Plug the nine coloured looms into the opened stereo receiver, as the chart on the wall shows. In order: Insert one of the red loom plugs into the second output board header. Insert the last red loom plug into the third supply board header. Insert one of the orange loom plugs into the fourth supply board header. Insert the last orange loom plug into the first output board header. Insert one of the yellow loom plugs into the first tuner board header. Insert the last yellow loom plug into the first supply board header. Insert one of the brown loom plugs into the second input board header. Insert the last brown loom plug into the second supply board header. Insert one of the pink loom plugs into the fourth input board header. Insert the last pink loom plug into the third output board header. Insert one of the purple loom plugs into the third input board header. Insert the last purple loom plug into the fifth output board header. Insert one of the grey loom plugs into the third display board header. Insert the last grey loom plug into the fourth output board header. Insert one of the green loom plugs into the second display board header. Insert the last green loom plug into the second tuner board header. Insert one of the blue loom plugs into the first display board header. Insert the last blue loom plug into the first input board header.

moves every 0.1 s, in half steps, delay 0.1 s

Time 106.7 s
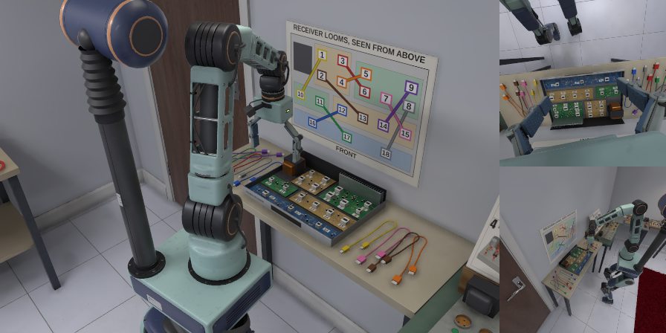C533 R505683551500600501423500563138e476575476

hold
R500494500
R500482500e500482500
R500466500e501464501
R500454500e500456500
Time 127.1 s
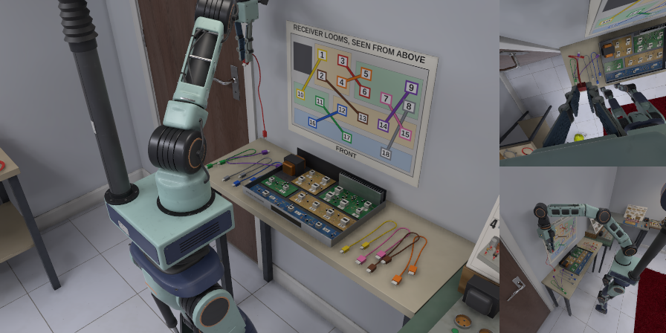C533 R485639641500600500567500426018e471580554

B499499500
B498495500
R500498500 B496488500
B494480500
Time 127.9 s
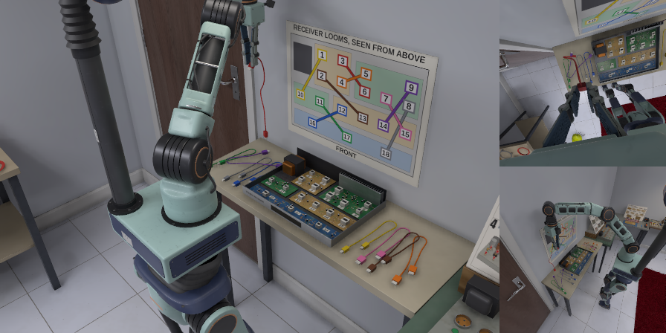C533 R490639628500600500567500426018e476580544

B491473500
B493477500
B495483500
B497492500
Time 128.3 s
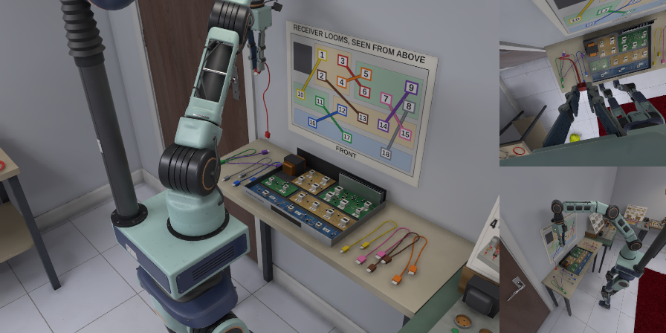C533 R495639617500600500567500426018e481580532

hold
hold
hold
hold
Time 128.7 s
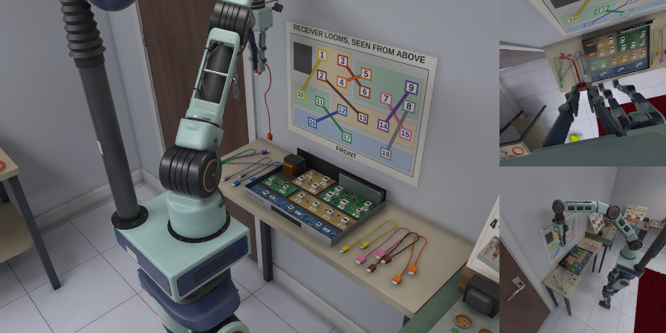C533 R495639616500600500567500426018e482580530

hold
hold
hold
hold
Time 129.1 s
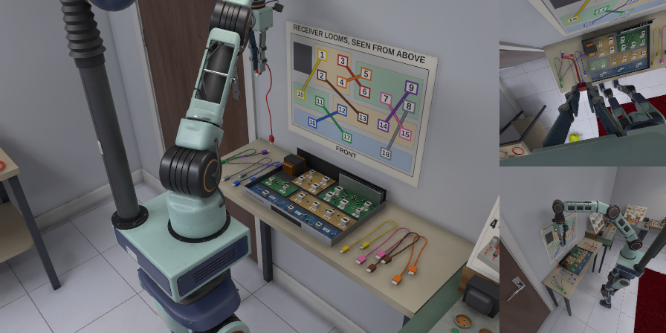C533 R495639616500600500567500426018e482580530

hold
hold
B498502500
B488508500
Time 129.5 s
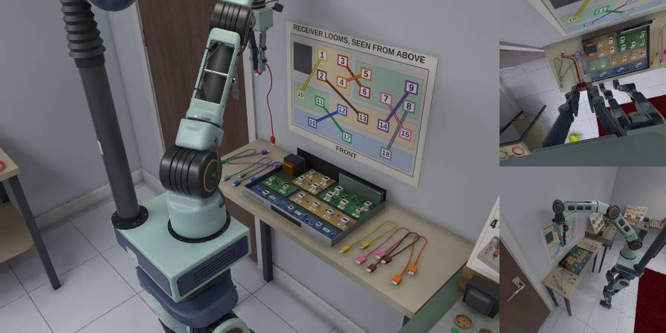C533 R495639616500600500567500426018e482580530

B475516500
B464522500
B460524500
B464522500
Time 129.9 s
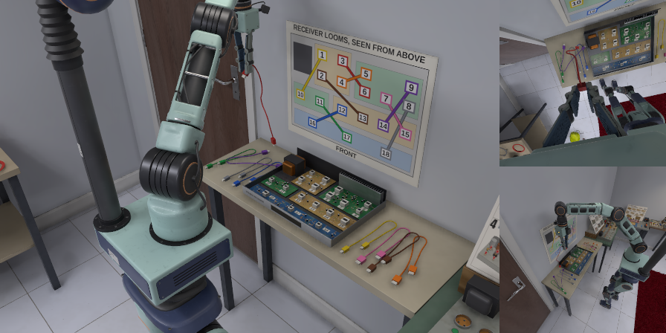C533 R482639614500600500567500426018e471580529

B476515499
hold
hold
hold
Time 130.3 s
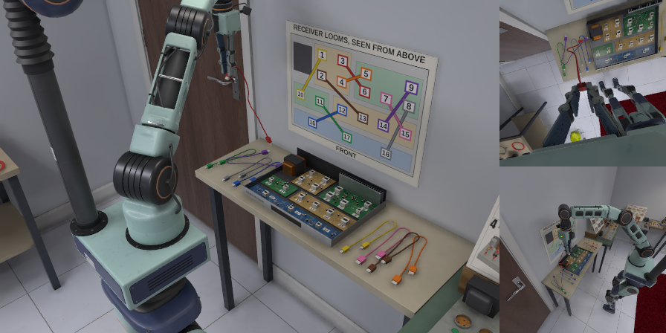C533 R472639612501600500567499426018e458580526

hold
hold
hold
hold
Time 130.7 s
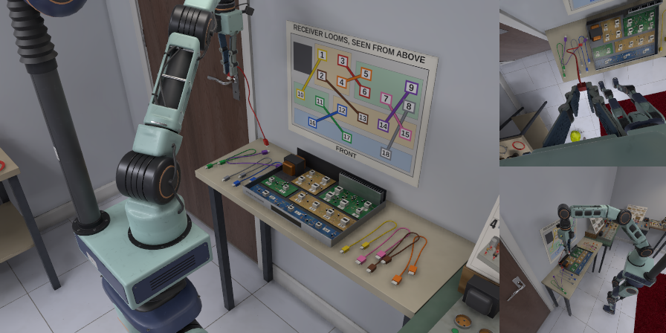C533 R473639613500600500567500426018e459580526

hold
R508500471
R518500441
R526496417
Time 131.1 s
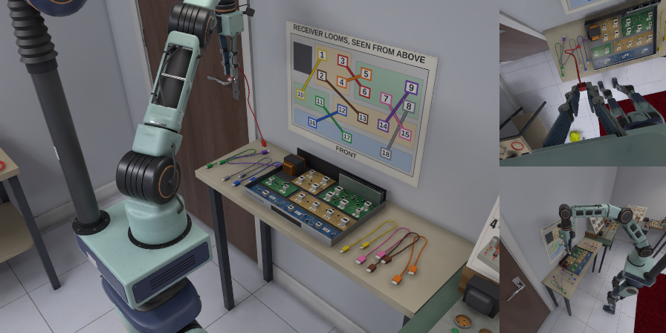C533 R474639609501600500567499426018e459578524

R530498408
R532500402
R530498401
R530498401
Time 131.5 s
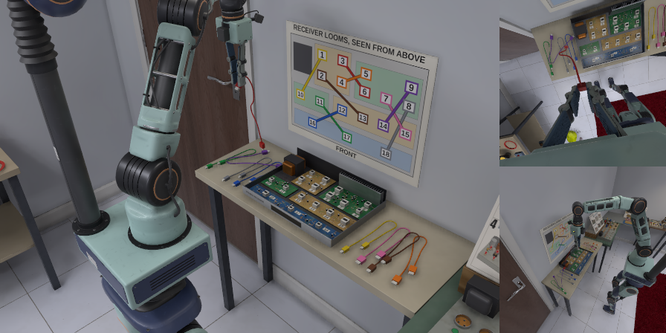C533 R481639589500600501567500425018e459565506

R529500402
R529500410
R526500417
R520500435
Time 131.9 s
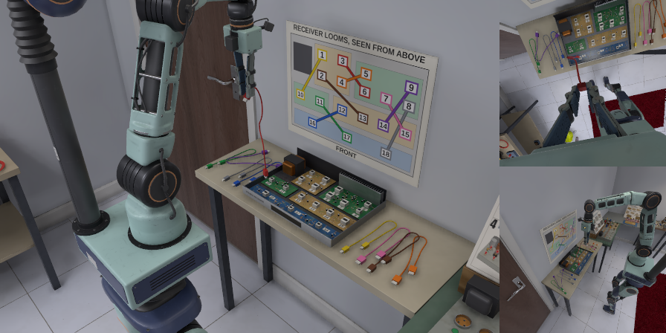C533 R487639570500600501567500425018e453557489

R515500456
R508500479
hold
hold
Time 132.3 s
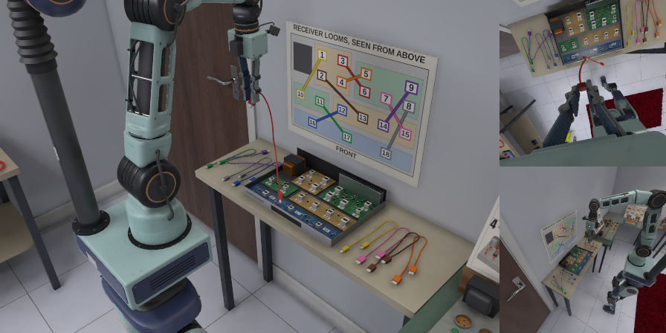C533 R490639560500600500567500425018e450555483

hold
hold
hold
hold
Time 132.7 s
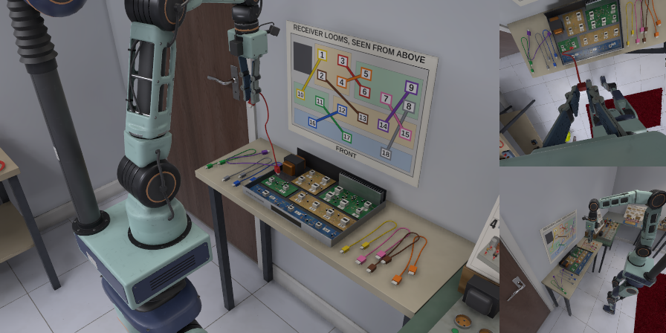C533 R490639560500600500567500425018e450555483

hold
hold
hold
hold
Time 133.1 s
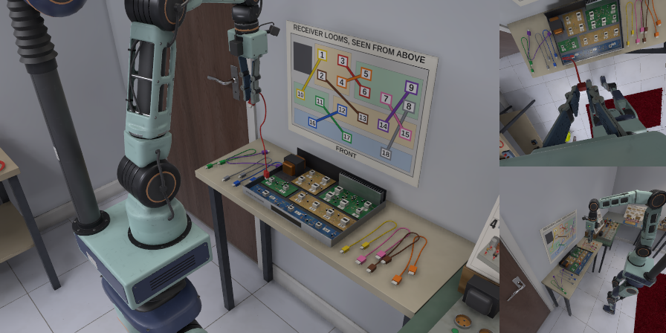C533 R490639560500600500567500425018e450555483

hold
hold
hold
hold
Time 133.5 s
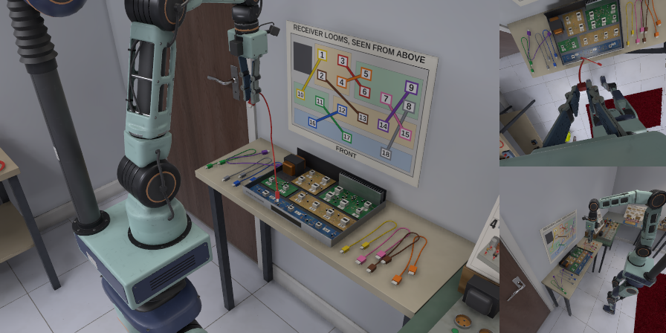C533 R490639560500600500567500425018e450555483

hold
hold
hold
hold
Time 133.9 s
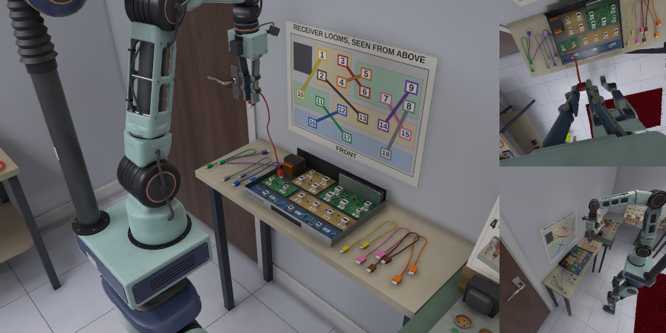C533 R490639560500600500567500425018e450555483

hold
hold
hold
hold
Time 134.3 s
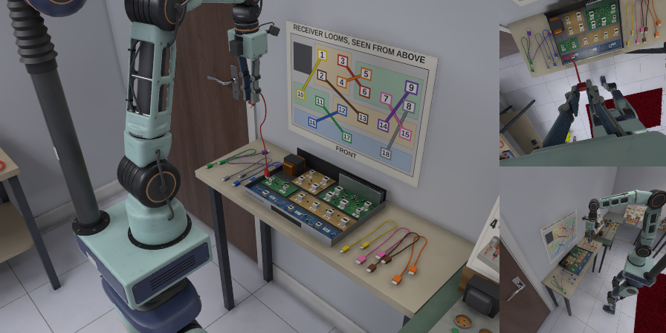C533 R490639560500600500567500425018e450555483

hold
hold
hold
hold
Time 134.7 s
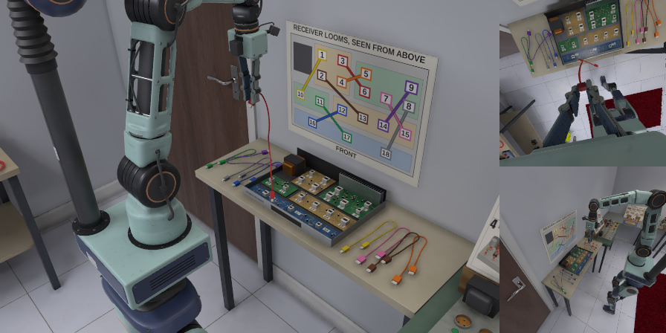C533 R490639560500600500567500425018e450555483

hold
hold
hold
hold
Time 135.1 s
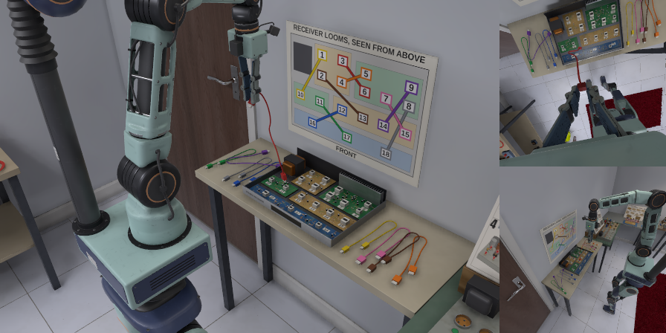C533 R490639560500600500567500425018e450555483

hold
hold
hold
hold
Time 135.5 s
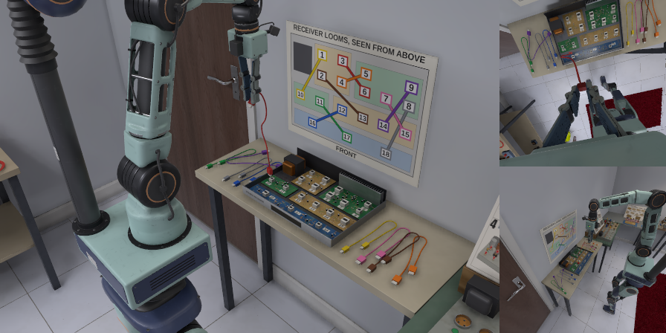C533 R490639560500600500567500425018e450555483

hold
hold
hold
hold
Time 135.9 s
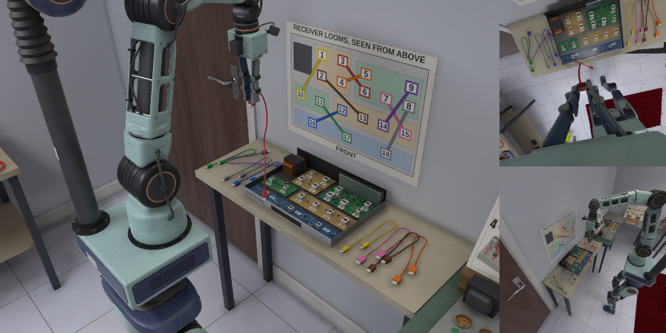C533 R490639560500600500567500425018e450555483

hold
hold
hold
hold
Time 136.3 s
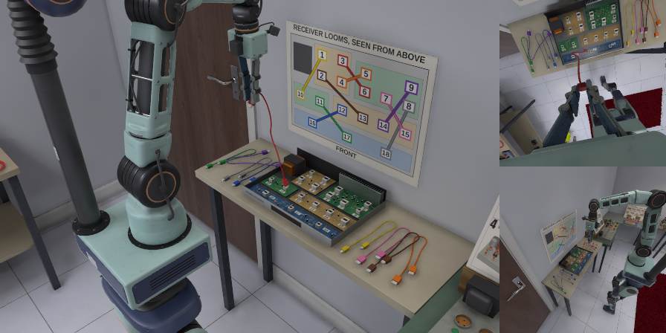C533 R490639560500600500567500425018e450555483

hold
hold
hold
hold
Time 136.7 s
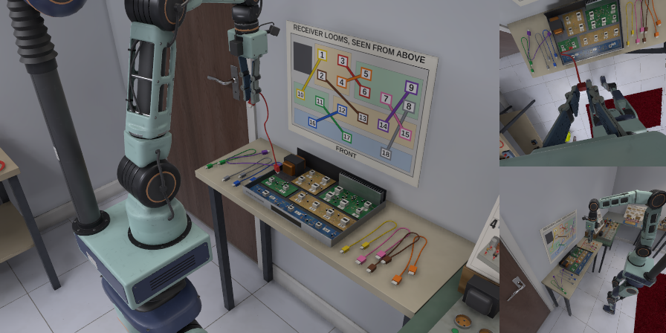C533 R490639560500600500567500425018e450555483

hold
hold
hold
hold
